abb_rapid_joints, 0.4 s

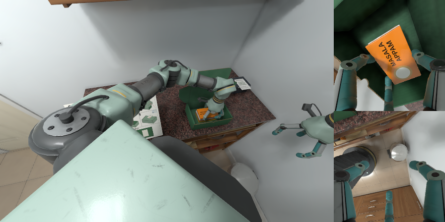R joints 106 42 -119 93 -104 85 -72, 534 -276 1028, 0 0 -100, 6 -100 0, 101, tips 0 -59 147, 51 29 147, -51 29 146. L joints 76 14 -97 72 -127 90 81, 555 61 879, 0 0 -100, 67 74 0, 81, tips 0 61 146, 34 -23 146, -35 -24 146. Torso joints 461. Base. Head 37 55. Camera 85 42 1485, 45 35 -82, 61 -79 0
T_ROB_R: MoveAbsJ [105.8,42.5,-119.0,93.2,-103.9,84.6,-72.0], vmax, fine, tool0;
T_ROB_R: g_MoveTo 101.1;
T_ROB_R: Set_thumb [0.0,-59.0,146.6];
T_ROB_R: Set_index [50.5,29.1,146.8];
T_ROB_R: Set_middle [-50.7,28.9,146.3];
T_ROB_L: MoveAbsJ [75.7,14.3,-97.3,71.9,-127.0,90.0,81.1], vmax, fine, tool0;
T_ROB_L: g_MoveTo 80.5;
T_ROB_L: Set_thumb [0.0,61.1,146.1];
T_ROB_L: Set_index [34.1,-23.1,145.8];
T_ROB_L: Set_middle [-35.5,-23.5,145.7];
Set_torso [460.7];
Set_base [0.0,0.0,0.0];
Set_head [37.4,55.3];

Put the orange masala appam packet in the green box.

T_ROB_R: g_MoveTo 101.8;
T_ROB_R: Set_index [50.3,28.8,146.7];
T_ROB_R: Set_middle [-51.0,29.2,146.3];
T_ROB_L: MoveAbsJ [75.6,14.7,-97.3,72.2,-127.1,89.9,81.1], vmax, fine, tool0;
T_ROB_L: g_MoveTo 65.4;
T_ROB_L: Set_thumb [0.0,42.4,146.4];
T_ROB_L: Set_index [31.8,-10.4,143.8];
T_ROB_L: Set_middle [-32.5,-10.8,143.8];
